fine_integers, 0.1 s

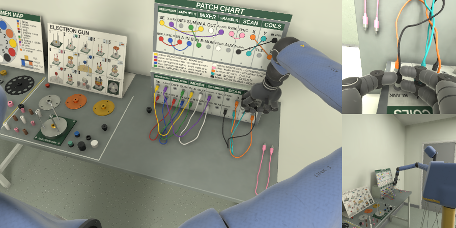R 871 -425 978, 18 9 -98, -6 100 8, 5, tips 0 -15 159, 15 11 160, -15 14 161. Base. Camera 24 -310 1843, 63 19 -75, 29 -96 0
87114,-42496,97810,-720,29557,1227,459,0,-1499,15923,1517,1063,15970,-1517,1356,16115,0,0,0

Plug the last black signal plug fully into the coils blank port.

87910,-42467,98050,-724,29529,1230,0,0,-903,15594,1517,863,15891,-1517,750,15806,3,-4,4
